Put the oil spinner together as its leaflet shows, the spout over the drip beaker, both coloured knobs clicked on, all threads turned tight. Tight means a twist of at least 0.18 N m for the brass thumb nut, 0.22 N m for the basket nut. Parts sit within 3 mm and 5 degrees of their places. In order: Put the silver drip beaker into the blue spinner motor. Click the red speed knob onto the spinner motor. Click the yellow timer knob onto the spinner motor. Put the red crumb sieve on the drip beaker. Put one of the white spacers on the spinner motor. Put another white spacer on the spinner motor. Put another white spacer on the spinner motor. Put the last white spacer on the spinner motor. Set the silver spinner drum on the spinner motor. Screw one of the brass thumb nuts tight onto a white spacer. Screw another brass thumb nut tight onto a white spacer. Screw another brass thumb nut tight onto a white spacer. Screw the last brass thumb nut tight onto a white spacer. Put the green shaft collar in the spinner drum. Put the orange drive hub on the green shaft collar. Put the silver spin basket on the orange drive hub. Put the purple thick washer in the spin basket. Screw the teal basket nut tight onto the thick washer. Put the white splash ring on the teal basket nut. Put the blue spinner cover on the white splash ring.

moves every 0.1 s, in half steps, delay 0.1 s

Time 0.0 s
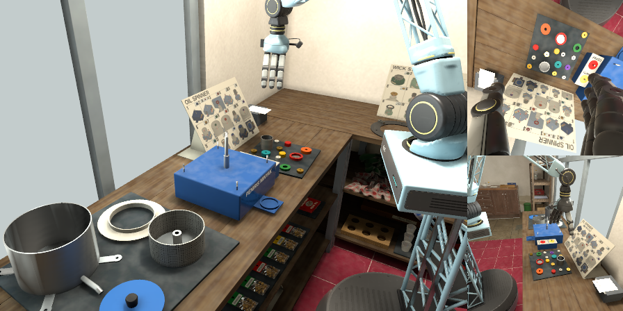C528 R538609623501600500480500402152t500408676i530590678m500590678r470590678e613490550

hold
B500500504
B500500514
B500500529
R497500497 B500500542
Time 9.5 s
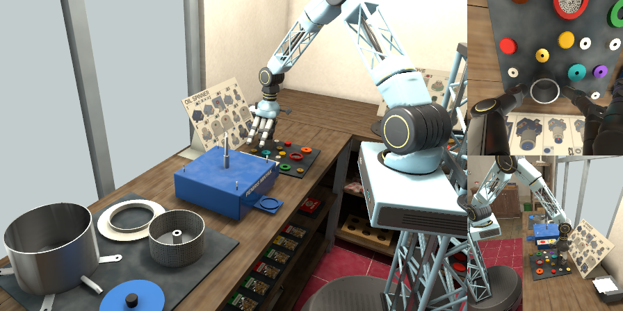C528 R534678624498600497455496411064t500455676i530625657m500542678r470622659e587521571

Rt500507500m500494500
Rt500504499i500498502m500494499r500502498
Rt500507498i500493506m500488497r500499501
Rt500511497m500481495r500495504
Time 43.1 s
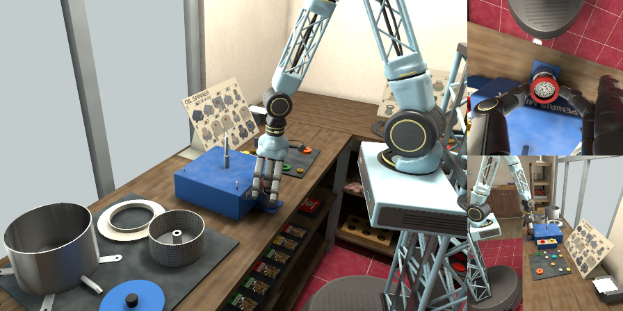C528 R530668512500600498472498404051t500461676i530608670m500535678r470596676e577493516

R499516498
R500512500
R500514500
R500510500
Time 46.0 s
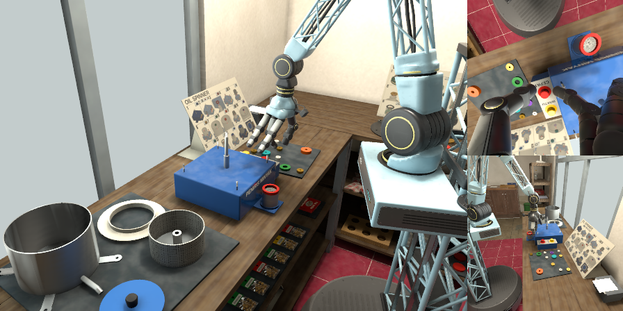C528 R540648553498600498420497440028t500472675i530621660m500523677r470621661e601486516

R525536620503542501500t500499501i500505496m500503501r500504496
R524548618503538501500
R521560611500536500500i500504496r500502498
R515572602500532500500
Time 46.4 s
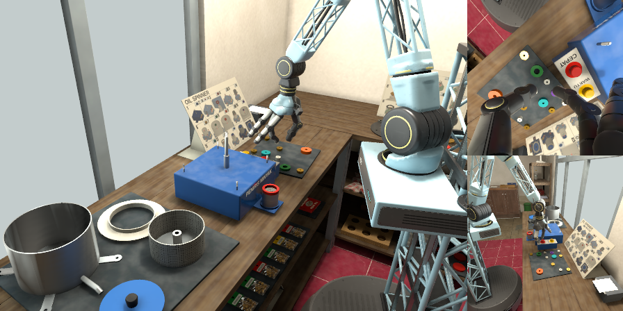C528 R546658581497600498405497470031t500471676i530624658m500525678r470625657e597494537

R508582590503526501500
R498582568504520500500
R490570543503512501500
R488550523503506501500
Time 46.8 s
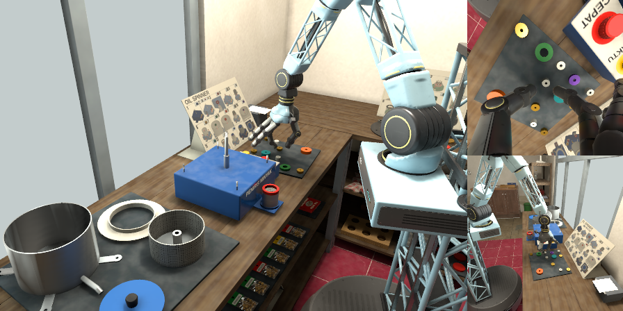C528 R547673595497600499401497484031t500471676i530625657m500526678r470625657e591503550

R492526508
hold
hold
hold
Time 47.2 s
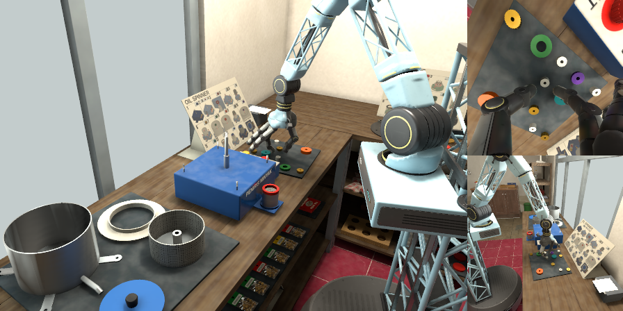C528 R545678597496600499401496486031t500471676i530625657m500526678r470625657e587508555

R499518498t500501500m500499500
R499534498t500504499i500497503m500495499r500497503
R500538500t500501500i500500501m500499500r500500501
R500530500t500503499i500499501m500497499r500499501
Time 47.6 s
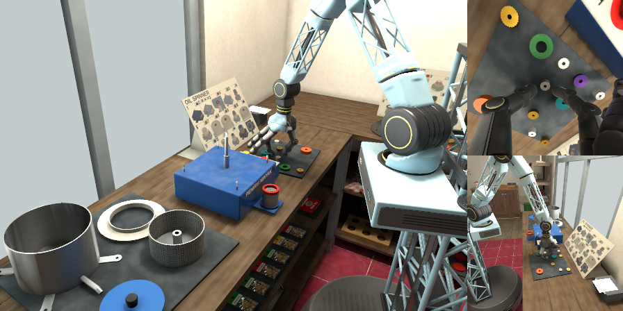C528 R545682597496600499401496486028t500473676i530624658m500524677r470624657e586510557

R500518500t500501500i500501499m500500501r500501499
R498510501t500504500m500497500r500501499
Rm500497501
Rt500504500m500496500
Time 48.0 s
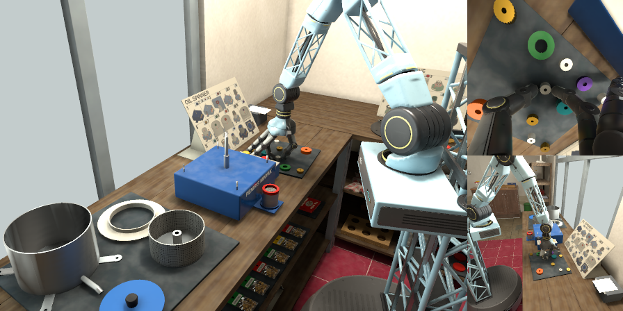C528 R545686597496600499401496486024t500475676i530622659m500522678r470623659e584513560

Rt500504500m500496500
Rt500504500m500495500
Rt500501500m500497499
Rt500503498i500500499m500493497r500499500
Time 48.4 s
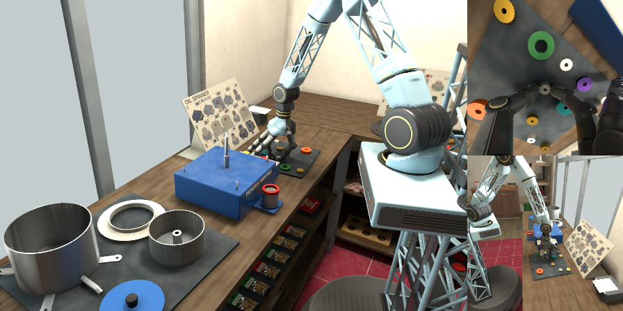C528 R545686597496600500401496486019t500478676i530622659m500519679r470623659e583513560

R502498499500502500500t500506497i500496503m500489495r500495504
R501476497500506500500i500493506r500492506
R502448495500510500500t500507498i500493505r500493505
R504422479500518500500i500495504m500490497r500496503
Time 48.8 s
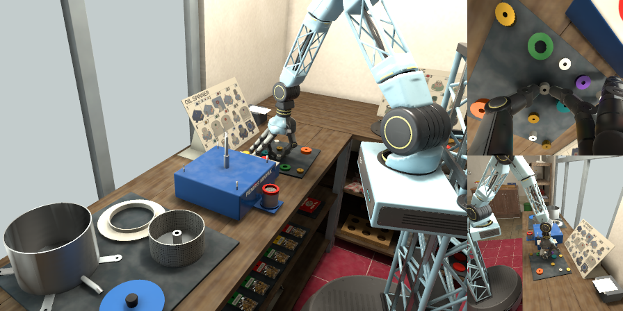C528 R545682597496600500401496489017t500478675i530614666m500518677r470612667e584512558

R502410458500526500500i500496503r500499501
R489414433500528500500i500494504r500501499
R475424415499526498500i500497502
R465436406497522499500
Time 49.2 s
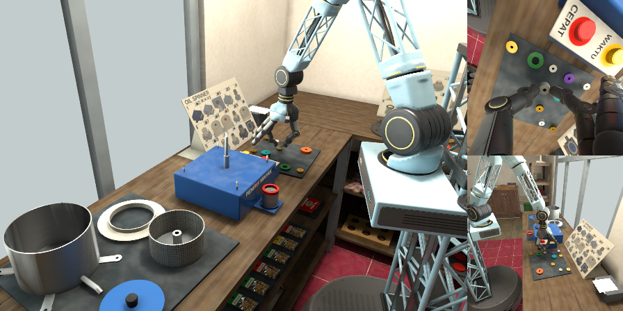C528 R543663584496600501400496509017t500478675i530607671m500518678r470608670e589496537

R460444400497520499500i500499501r500496502
R460450395497518499500r500494503
R460454395498514501500
R463458398498512501500i500501499r500494503
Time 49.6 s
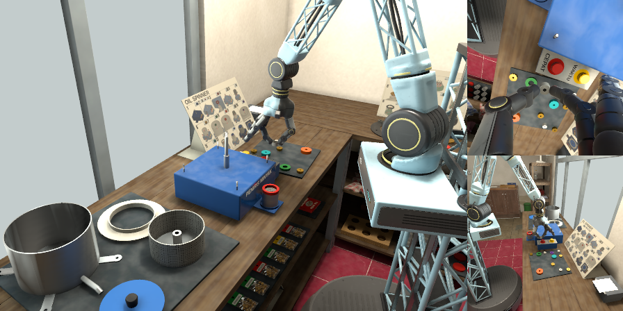C528 R536653565497600501402496521017t500478675i530607671m500518678r470604672e590490522

R467464406497510499500r500494503
R471476426499508498500
R478488448498506501500i500497502r500495502
R488494472
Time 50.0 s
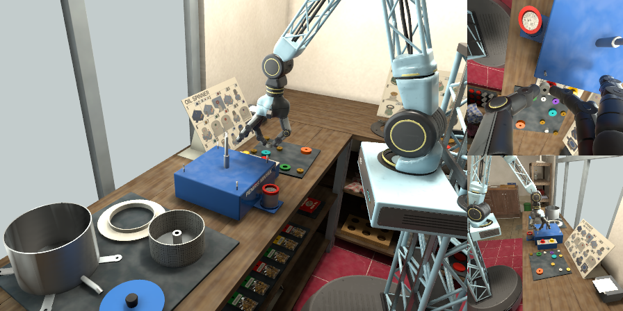C528 R530646547497600502404497528017t500478675i530608670m500518678r470598675e593486509

R495498489
hold
R500500500i500501499r500499500
hold
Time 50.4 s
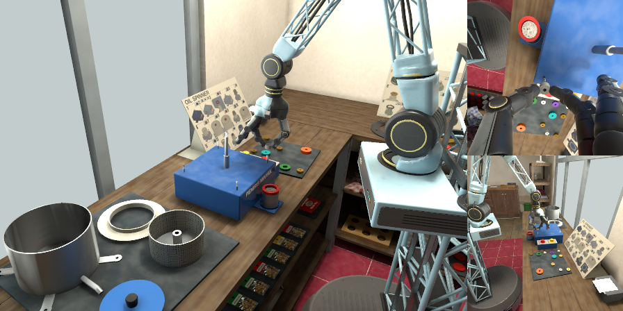C528 R529646544496600501404496529017t500478675i530604673m500518678r470595676e593486507

hold
R498512501499500498500i500498501
R499526503500500496500i500496502
R499534503
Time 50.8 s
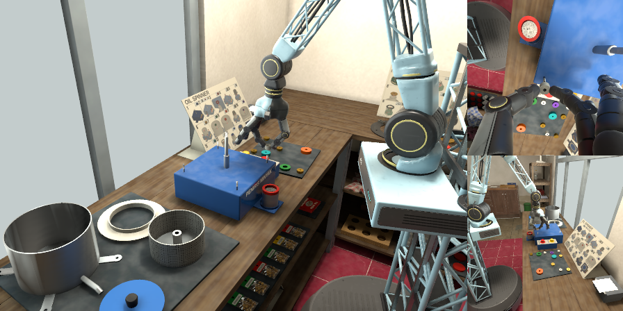C528 R529647545497600501404497529017t500478675i530604672m500518678r470594676e592486508

R498530501501500497500
R500522500t500507498i500497502
R500516500
R502508499
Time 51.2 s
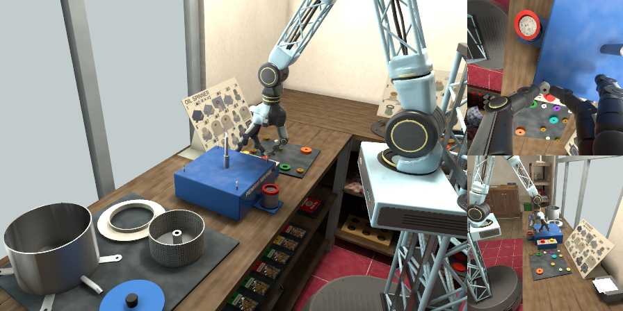C528 R528653545499600501404499529017t500478675i530600675m500518678r470594676e586489512

Ri500500499
hold
Ri500500499
R500502500i500496501
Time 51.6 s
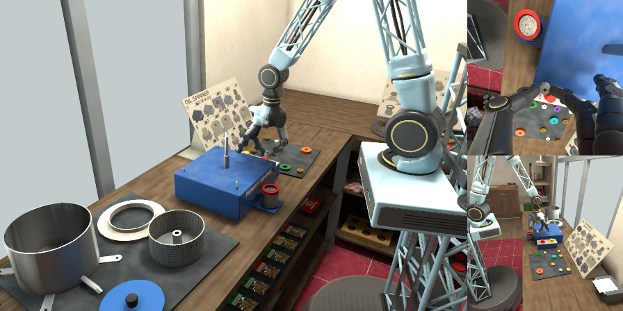C528 R529654545499600501404499529017t500478675i530599674m500518678r470594676e586489512

R500514500
R500524500
R500530500
R500528500
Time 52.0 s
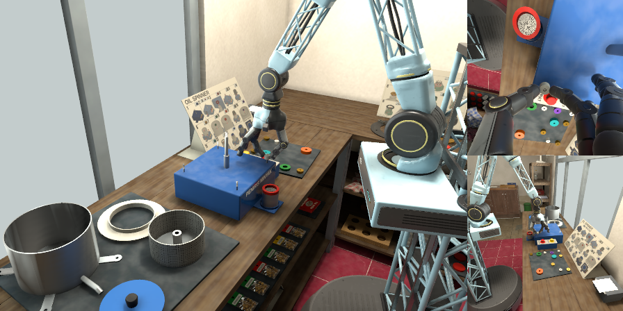C528 R529657545499600501404499529017t500478675i530595676m500518678r470594676e584490513

R500522500
R500514500
R500506500
hold
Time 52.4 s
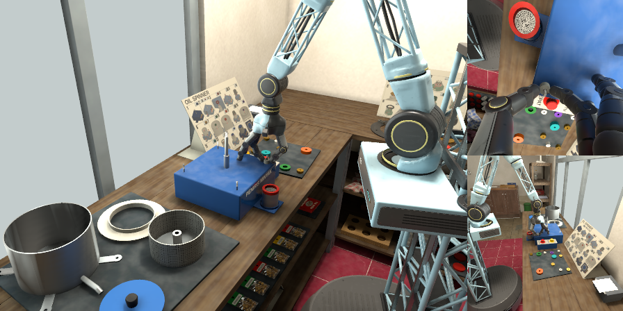C528 R528661545499600501404499529017t500478675i530595676m500518678r470594676e580492516

hold
R500500500
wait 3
R500502500500496500500t500504499m500494498
R500504500500492500500t500501500m500499500
Rt500499500m500501500
R500502500500496500500
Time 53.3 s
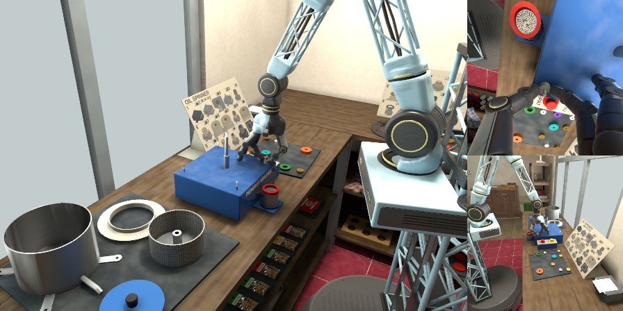C528 R528661545499600501403499526018t500478675i530595676m500519678r470594676e580492516

Rt500498500m500500499
Rt500498500m500501500
Rt500495500i500502499m500504500r500502499
R500494500t500494500m500504500
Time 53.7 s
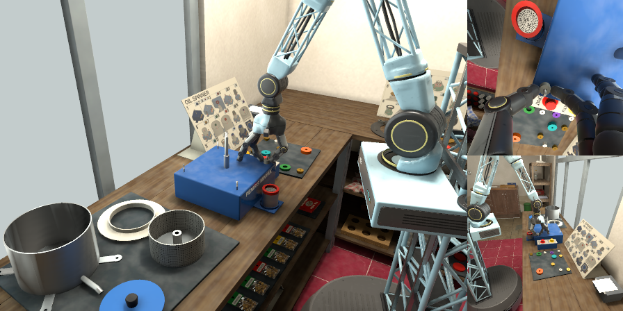C528 R528661545499600501403499525020t500477675i530595676m500521678r470594676e580492516

R500470500501500502500t500494501m500503500
R500452500i500510495m500503500r500510495
R502452499t500499500i500515492r500515492
R502468510i500520488r500521488
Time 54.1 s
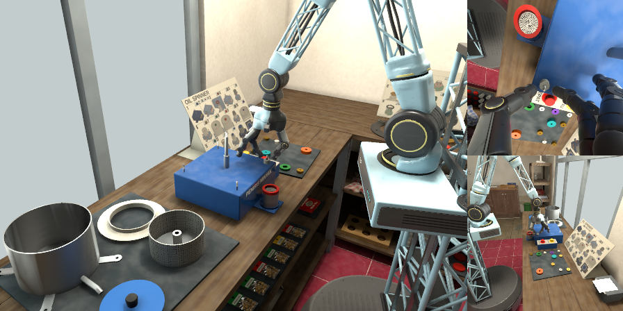C528 R528656545498600501403498524029t500472676i530598674m500524678r470597675e585489513

R506486530i500517488r500515490
R512500554i500513491r500512491
R516512580i500508494r500508493
R521518600i500504497r500507495
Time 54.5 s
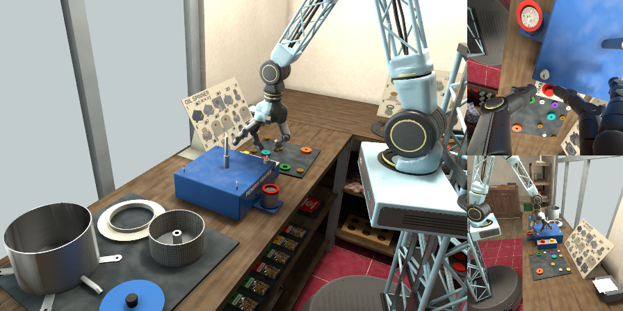C528 R530652553498600501403498524031t500472675i530622659m500526678r470619661e587489516

R523522612500498500500i500501499
R525526615
R523528616
R522530614i500502498
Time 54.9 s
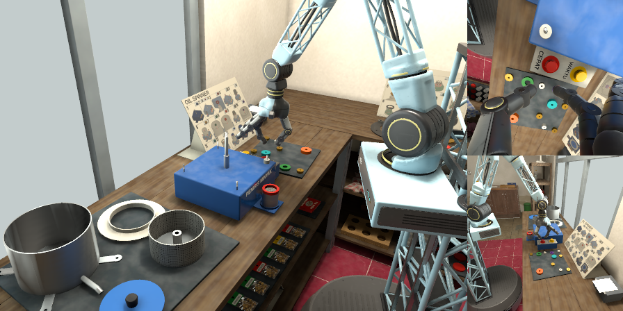C528 R534656573498600501403498523031t500472675i530623658m500526678r470625657e586493527

R524532614501500502500
R526534613
R523534612503498501500
R523536610
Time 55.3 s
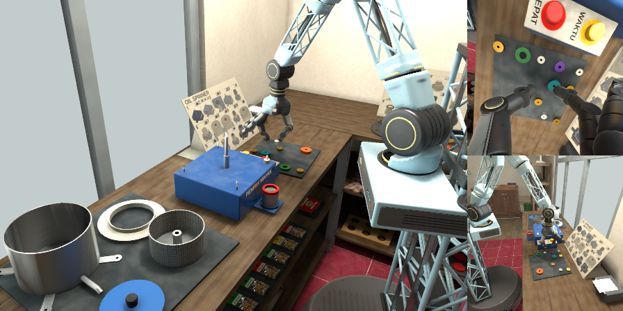C528 R539663598498600500403498523031t500472675i530623659m500526678r470625657e585501544

R523536610
R523538610
R521538606501500502500
R519534592
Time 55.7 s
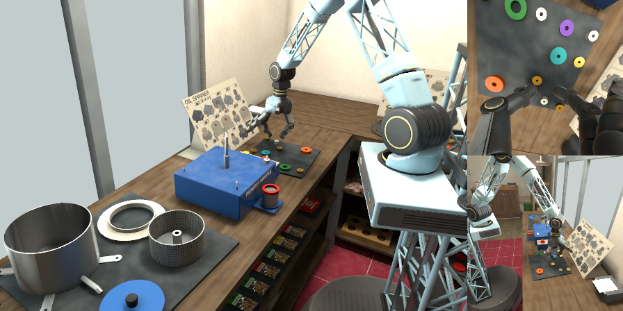C528 R544671621498600500403498522031t500472675i530623659m500526678r470625657e585512560

R515528572
R508518544503498501500
R502508521
R502502504503500501500
